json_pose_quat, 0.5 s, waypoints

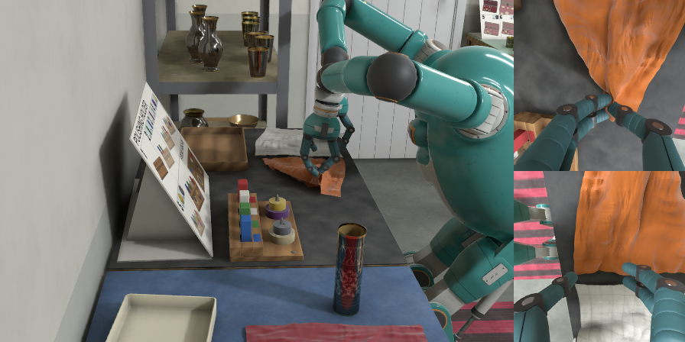R 392 -32 58, 1 0 -100, 99 11 1, 64, tips 0 -40 146, 12 40 147, -12 42 147. L 443 164 62, 15 2 -99, -98 -9 -15, 0, tips 0 19 143, 12 8 142, -12 8 143. Base. Camera 525 1621 661, 4 -92 -38, -100 -4 1
{"right": {"position": [0.392, -0.032, 0.058], "rotation": [0.004, 0.667, 0.745, 0.005], "gripper": 0.064, "thumb": [0.000, -0.040, 0.146], "index": [0.012, 0.040, 0.147], "middle": [-0.012, 0.042, 0.147]}, "left": {"position": [0.443, 0.164, 0.062], "rotation": [0.060, -0.736, 0.672, -0.049], "gripper": 0.000, "thumb": [0.000, 0.019, 0.143], "index": [0.012, 0.008, 0.142], "middle": [-0.012, 0.008, 0.143]}, "base": [0.000, 0.000, 0.000]}

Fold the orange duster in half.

{"right": {"position": [0.384, -0.031, 0.043], "rotation": [0.002, 0.667, 0.745, 0.003], "gripper": 0.051, "thumb": [0.000, -0.034, 0.145], "index": [0.012, 0.034, 0.147], "middle": [-0.012, 0.036, 0.147]}, "left": {"thumb": [0.000, -0.004, 0.131], "index": [0.012, 0.023, 0.132], "middle": [-0.012, 0.023, 0.132]}}
